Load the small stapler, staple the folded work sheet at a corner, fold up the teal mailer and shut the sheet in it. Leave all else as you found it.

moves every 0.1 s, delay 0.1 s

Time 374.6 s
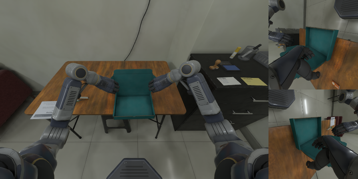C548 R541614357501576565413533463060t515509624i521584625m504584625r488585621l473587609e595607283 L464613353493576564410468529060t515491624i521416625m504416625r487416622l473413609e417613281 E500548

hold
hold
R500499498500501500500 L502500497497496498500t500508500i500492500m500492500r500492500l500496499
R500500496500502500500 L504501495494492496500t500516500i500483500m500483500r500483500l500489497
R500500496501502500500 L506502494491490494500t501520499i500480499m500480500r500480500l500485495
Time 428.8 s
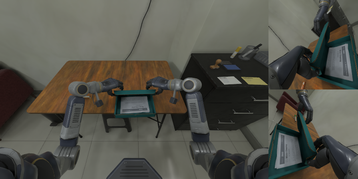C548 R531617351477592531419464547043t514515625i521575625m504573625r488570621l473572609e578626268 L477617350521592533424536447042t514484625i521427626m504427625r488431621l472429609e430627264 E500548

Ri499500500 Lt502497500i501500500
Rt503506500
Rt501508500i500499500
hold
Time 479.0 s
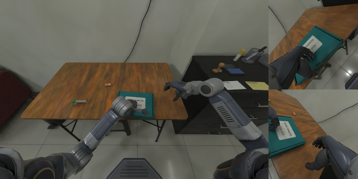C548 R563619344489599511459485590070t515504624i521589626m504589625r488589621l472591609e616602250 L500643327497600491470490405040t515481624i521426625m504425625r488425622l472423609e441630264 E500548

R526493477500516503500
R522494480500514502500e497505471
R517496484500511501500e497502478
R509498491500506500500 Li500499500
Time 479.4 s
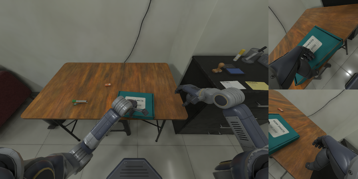C548 R573616335488598515479483596070t515504624i521589626m504589625r488589621l472591609e615605239 L500644327497600491470490405040t515481624i521425625m504425625r488425622l472423609e441630264 E500548

R502499497
hold
hold
hold
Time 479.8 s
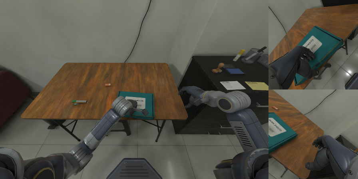C548 R576616333488598516485483597070t515504624i521589626m504589625r488589621l472591609e614605236 L500644327497600491470490405040t515481624i521426625m504425625r488425622l472423609e441630264 E500548

Lm499500500
hold
R498499499 Li500499501
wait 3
L499502502m501500500
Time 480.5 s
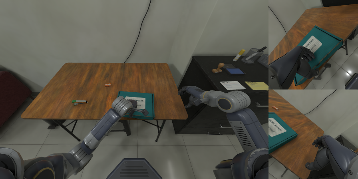C548 R575616333488598516484483597070t515504624i521589626m504589625r488589621l472591609e614605236 L500644327497600491470490405040t515481624i521426626m503426625r488425622l472423609e441630264 E500548

L499502506
L499502508
L499502510i500495500
L500502518
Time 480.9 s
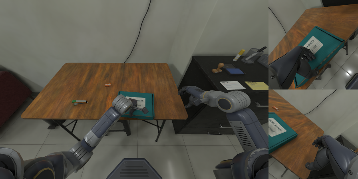C548 R575616333488598516484483597070t515504624i521589626m504589625r488589621l472591609e614605237 L501644329497599490469490405038t515481624i521430625m504426625r488425622l472423609e441629266 E500548

L500502527501500500500i500493500
L500502532i500492501m499498501
L500502534
L501502534i500492501
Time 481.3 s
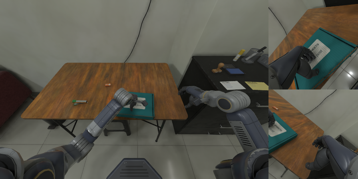C548 R575616333488598516485483597070t515504624i521589626m504589625r488589621l472591609e614605237 L501644343497600491469490405038t515481624i521427625m504427625r488425622l472423609e441625277 E500548

L501502534i500493501
L500502533i500492501
L500502533m500497501e502485523
L500503533
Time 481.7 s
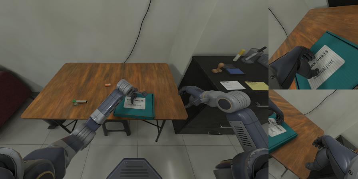C548 R575616333488598516485483597070t515504624i521589626m504589625r488589621l472591609e614605237 L502644356497600491469490405039t515481624i521427625m504427625r488425622l472423609e442620284 E500548

L500503534
L500504534i500492501m500497501
L500504533i500492502
L500504532m500496501
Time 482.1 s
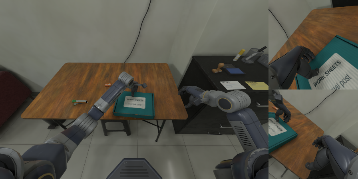C548 R575616333488598516485483597070t515504624i521589626m504589625r488589621l472591609e614605237 L503644370497600491469490405041t515481624i521423626m504425626r488425622l472423609e445613294 E500548

L501499530i500503500m500501500
L500498523i500507499
L499499516501500500500m500502499
R499499499 L500499508
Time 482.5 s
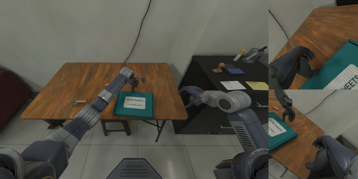C548 R575616333488598516485483597070t515504624i521589626m504589625r488589621l472591609e614605236 L503644383497599490469490405041t515481624i521425626m504425626r488425622l472423609e450604301 E500548

hold
hold
hold
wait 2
L498500499
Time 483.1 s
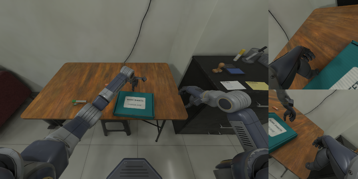C548 R575616333488598516484483597070t515504624i521589626m504589625r488589621l472591609e614605236 L503644383497600491469490405040t515481624i521425626m504426625r488425622l472423609e450604301 E500548

hold
L498499498
hold
L499499499
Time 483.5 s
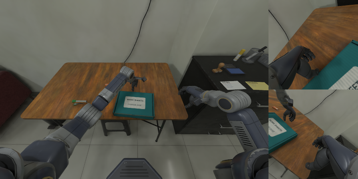C548 R575616333488598515484483597070t515504624i521589626m504589625r488589621l472591609e614605236 L503644383497600491469490405040t515481624i521425626m504426625r488425622l472423609e450604301 E500548

L499497499
L499486499
L499475496501500500500
L500473484504500499500
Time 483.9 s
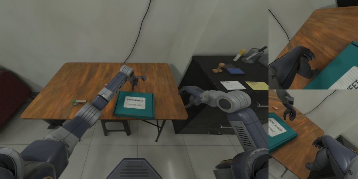C548 R575616333488598515484483597070t515504624i521589626m504589625r488589621l472591609e614605236 L503639382497600492469491405040t515481624i521425626m504426625r488425622l472423609e449603301 E500548

L499478470508501497500e482520483
L498488457511501496500e478533469
L499496449513501495500e481540456
L500500445514501495500e487540447
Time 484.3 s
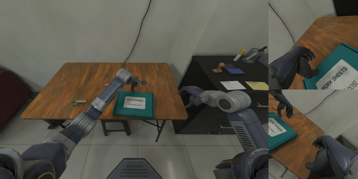C548 R575615333488598515484483597070t515504624i521589626m504589625r488589621l472591609e614605236 L503632366503600508468508406040t515481624i521425626m504426625r488425622l472423609e441616288 E500548

L500500445514501495500e492537440
L499500446514501495500
L499500447514501495500
L500500453512501496500
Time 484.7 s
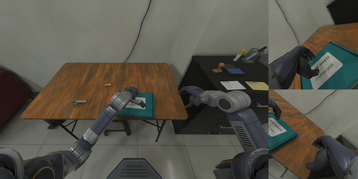C548 R575616333488598515484483597070t515504624i521589626m504589625r488589621l472591609e614605236 L503632344511595530469531410040t515481624i521425626m504426625r488425622l472423609e441632258 E500548

L500499460510501497500
L501500464510501496500
L501504465510501496500e531487415
L499509465510500497500e521477421
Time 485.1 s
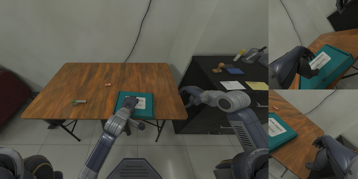C548 R575616333488598515484483597070t515504624i521589626m504589625r488589621l472591609e614605237 L504632328517588544470547417040t515481624i521425626m504426625r488425622l472423609e453631221 E500548

L498516475507500498500e509479446
L499522490
L500525500
L500524502500500500500
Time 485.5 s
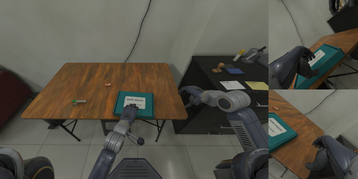C548 R575616334488598516484483597070t515504624i521589626m504589625r488589621l472591609e614605237 L504639322518585550471553420040t515481624i521425626m504426625r488425621l472423609e456625207 E500548

L500518504
L500512506
L499507509
L500502511
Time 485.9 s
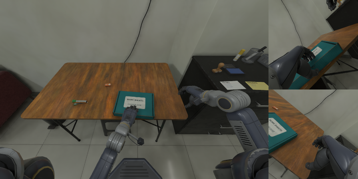C548 R575616334488598516485483597070t515504624i521589626m504589625r488589621l472591609e614605237 L504647325518585550471553420040t515481624i521425626m504426625r488425621l472423609e456626207 E500548

L500500512
L500499512
L501499518
L501499526
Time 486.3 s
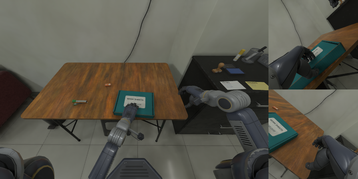C548 R575616334488598516484483597070t515504624i521589626m504589625r488589621l472591609e614605237 L505647332518585550471553420040t515481624i521425626m504426625r488425621l472423609e454630217 E500548

L501499531
L501499532
L500499531
L500499531
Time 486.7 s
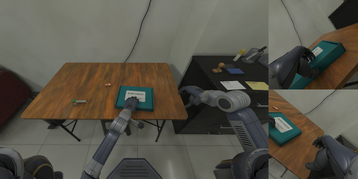C548 R575616333488598515484483597070t515504624i521589626m504589625r488589621l472591609e614605237 L505647345518585550471553420041t515481624i521425626m504426625r488425621l472423609e450633230 E500548

L502499531
L502499531
L501499531
L500499532
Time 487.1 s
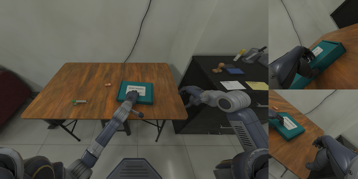C548 R575616333488598516485483597070t515504624i521589626m504589625r488589621l472591609e614605236 L506647361518585549471553420041t515481624i521425626m504426625r488425622l472423609e443633253 E500548

L501499531
L501499531
L501499530
L501498529
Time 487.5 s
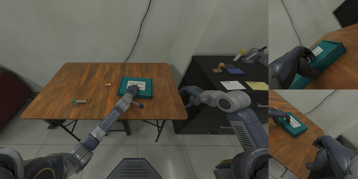C548 R575616333488598516485483597070t515504624i521589626m504589625r488589621l472591609e614605236 L507647375518585550471553420041t515481624i521425626m504426625r488425622l472423609e442628268 E500548

L500499521
L500499513
L500499508
L499499507
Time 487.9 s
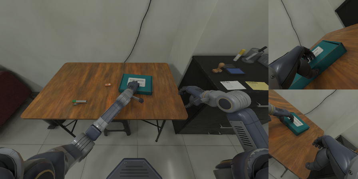C548 R575616333488598516484483597070t515504624i521589626m504589625r488589621l472591609e614605236 L508647382518585550471553420041t515481624i521425626m504426625r488425621l472423609e442625275 E500548

L499499505
hold
hold
L499487493e494499500
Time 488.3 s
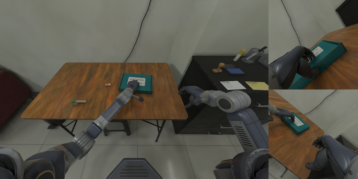C548 R575616333488598516484483597070t515504624i521589626m504589625r488589621l472591609e614605236 L508647384518585550471553420041t515481624i521425626m504426625r488425621l472423609e442625276 E500548

L496476487t500499501
L489473485499499499500t500499500
L481476484497498498500
L467484486495497497500
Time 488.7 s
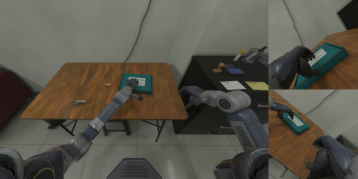C548 R575616333488598516484483597070t515504624i521589626m504589625r488589621l472591609e614605236 L503636378518586548473552419039t515480624i521425626m504426625r488425621l472423609e438626273 E500548

L454492489493496496500t500501500
L449495490492495496500
L449495489492495496500
L450496489492495496500
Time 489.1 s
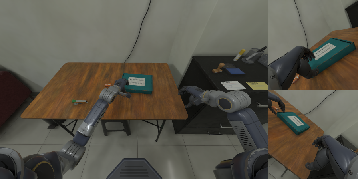C548 R575616333488598515484483597070t515504624i521589626m504589625r488589621l472591609e615605236 L482634373521589540482544412040t515481624i521425626m504426625r488425622l472423609e432628265 E500548

L450495490493494496500e488500488
L450495490493494496500e487499490
L450496489492495496500
L450496489492495496500
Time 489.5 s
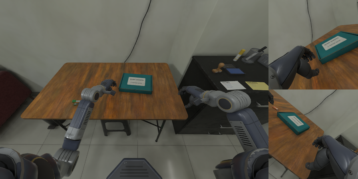C548 R575616333488598516484483597070t515504624i521589626m504589625r488589621l472591609e615605236 L460632368524592532492534406040t515481624i521425626m504426625r488425621l472423609e427628260 E500548

L449495490492494496500
L449495490492494496500
L450496489492495496500
L450496489492495496500
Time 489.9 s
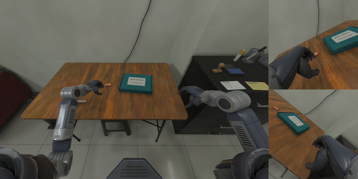C548 R575616333488598516484483597070t515504624i521589626m504589625r488589621l472591609e615605236 L438630363527593523502523403040t515481624i521425626m504426625r488425621l472423609e422626259 E500548

L450495490493495496500e479490502
L450496490492495496500
L450496489492494496500
L450495489493494496500
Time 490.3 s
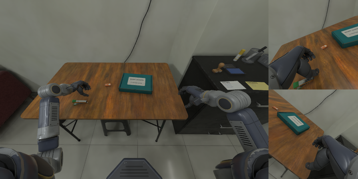C548 R575615333488598516484483597070t515504624i521589626m504589625r488589621l472591609e615605236 L416629359532594514512511401040t515481624i521425626m504426625r488425621l472423609e414622259 E500548

L453495490493495496500
L460496491494496497500
L468497493495497498500
L482498496497498499500
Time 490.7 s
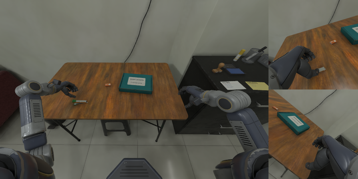C548 R575615333489598516484483597070t515504624i521589626m504589625r488589621l472591609e615605236 L398627355536593508518501402040t515481624i521425626m504426625r488425621l472423609e407616261 E500548

hold
hold
hold
hold
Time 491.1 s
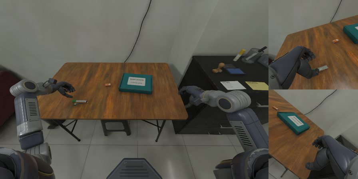C548 R575615333489598516484483597070t515504624i521589626m504589625r488589621l472591609e615605236 L397627355536593507519500402040t515481624i521425626m504426625r488425621l472423609e406616261 E500548

hold
L501500499
hold
L501499500
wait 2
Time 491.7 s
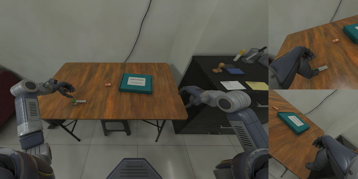C548 R575615333489598516484483597070t515504624i521589626m504589625r488589621l472591609e615605236 L397627355536593507519500402040t515481624i521425626m504426625r488425621l472423609e406616262 E500548

hold
Lt500503501i499496501m500504498r500501500
Lt500513502i498486502m501519487r500512495l501507499
Lt500519501i495476500m501527471r501527479l504525491
Lt500525498i495476497m502525456r502533455l507538469
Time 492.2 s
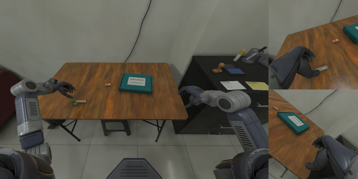C548 R575615333489598516484483597070t515504624i521589626m504589625r488589621l472591609e615605236 L397627355536593507519500402049t515492626i519411628m505444611r488439614l474433607e406616262 E500548

Lt500519497m501513468r502520457l505529455
Lt500513497i498492497m501503481r501507471l502511464
Lm501500492l500500481
Lr500500497
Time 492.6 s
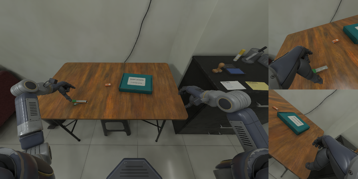C548 R575615333489598516484483597070t515504624i521589626m504589625r488589621l472591609e615605236 L397627355536593507519500402068t515511623i515399625m506457577r490460571l479461564e406616262 E500548

Li500496499m500500498r500500498
L500501499t500492502i500503501r500500496l500500498
L500508499t500483502i500512501e500501496
L500516499t500484501i500512501
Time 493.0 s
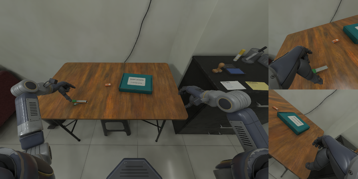C548 R575616333489598515484483597070t515504624i521589626m504589625r488589621l472591609e615605236 L397629355536593507519500402061t515505624i515401626m506457574r490460567l478461560e406616261 E500548

L500519498t500488500i500510500
L500517499t500490499i500509499
L500510499t500487500i500511500
L501503499t500494500i500511500
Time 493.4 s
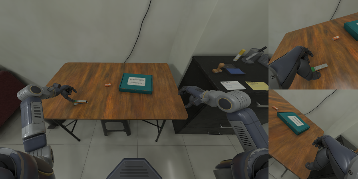C548 R575616333489598515484483597070t515504624i521589626m504589625r488589621l472591609e615605236 L397636355536593507519500402037t515489624i515416625m506457574r490460566l478461559e409618259 E500548

Lt500496500i500505500
Lt500498500i500504500
hold
Lt501500500i500503500
L500506500t500499500i500501500
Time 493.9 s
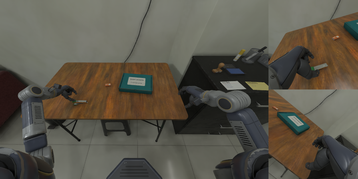C548 R575616333489598516484483597070t515504624i521589626m504589625r488589621l472591609e615605236 L397636355536593507519500402029t515484624i515423626m506457574r490460566l478461559e409619259 E500548

L500518500t500497500i500504500
L501526500t500498500i499500500
L501524499t500499500i500499500
L500520499
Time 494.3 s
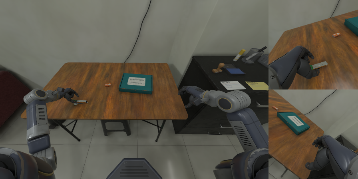C548 R575616333489598515484483597070t515504624i521589626m504589625r488589621l472591609e615605236 L398644355536593507519500402026t515482624i515425626m506457574r490460566l478461559e411620258 E500548

L500517499
L500512499
hold
hold
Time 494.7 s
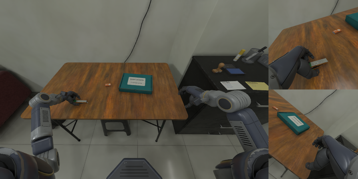C548 R575616333489598516484483597070t515504624i521589626m504589625r488589621l472591609e615605236 L398651355536593507519500402027t515482624i515423626m506457574r490460566l478461559e413622257 E500548

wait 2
Lt500497500i500504500
Lt500495500i500505500
Li500505500
Lt500496500i500506500
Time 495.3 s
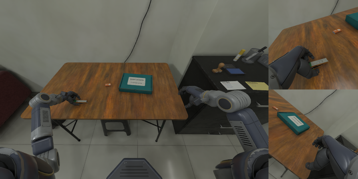C548 R575616333489598516484483597070t515504624i521589626m504589625r488589621l472591609e615605236 L398651355536593507519500402022t515479624i515427626m506457574r490460566l478461559e413622257 E500548

Lt500496500i500506500
Lt500496500i500506500
Lt500496500i500506500
Lt500496500i500506500
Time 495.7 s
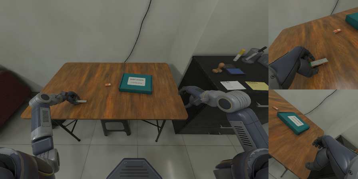C548 R575616333489598516484483597070t515504624i521589626m504589625r488589621l472591609e615605236 L398651355536593507519500402014t515475624i516434626m506457574r490460566l478461559e413622257 E500548

Lt500496500i500506500
Lt499495500i500506500
Lt499495500i500506500
Lt500495500i501507500
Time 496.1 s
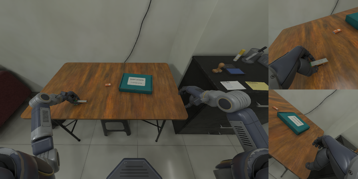C548 R575616333489598516484483597070t515504624i521589626m504589625r488589621l472591609e615605236 L397651355536593507519500402007t515470625i516440626m506457574r490460566l478461559e413622257 E500548

Lt501496499i501505498
Lt501492497i502509496m500500497r500499498l501499498
Lt501489496i502510495r500500497
Lm500500497l501499497
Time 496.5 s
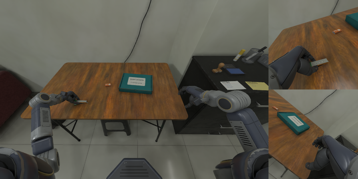C548 R575616333489598515484483597070t515504624i521589626m504589625r488589621l472591609e615605236 L398651355536593507519500402005t515470624i516442626m506456573r490460565l479461558e413622257 E500548

Lt501488497i501511497m500500497r500500497
Lt501489497m500500497r500500497l500500498
Lm500500497r500500497l500500498
Lm500500497r500500497l500500498
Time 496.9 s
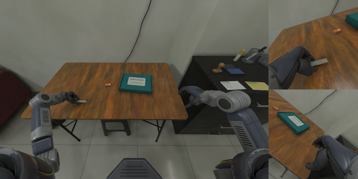C548 R575616333489598516484483597070t515504624i521589626m504589625r488589621l472591609e615605236 L398651355536593507519500402004t515469624i516442626m506456569r490460562l479460555e413622257 E500548

hold
Lm500500497r500499497l500499498
hold
L500498500m500500497r500499498l500499498
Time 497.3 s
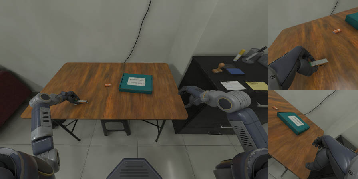C548 R575616333489598516484483597070t515504624i521589626m504589625r488589621l472591609e615605236 L398651355536593507519500402005t515469624i516442626m506456566r490459558l478459553e413622257 E500548

L500486500
L502472499
L513468498m500499499r500499499
L527472498e500500500
